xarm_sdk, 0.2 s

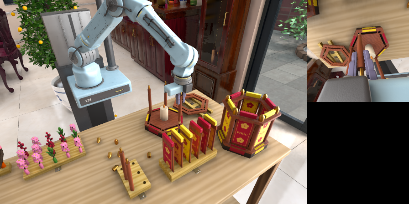R 590 273 173, 0 0 -100, -1 -100 0, 13. Camera 1103 -141 615, -72 39 -57, 50 87 -4
arm.set_servo_cartesian([590.3, 272.8, 172.6, -179.9, 0.1, -0.4])
arm.set_gripper_position(153)

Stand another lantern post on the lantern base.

arm.set_servo_cartesian([589.5, 274.1, 168.3, -179.8, 0.1, -0.3])
arm.set_gripper_position(0)
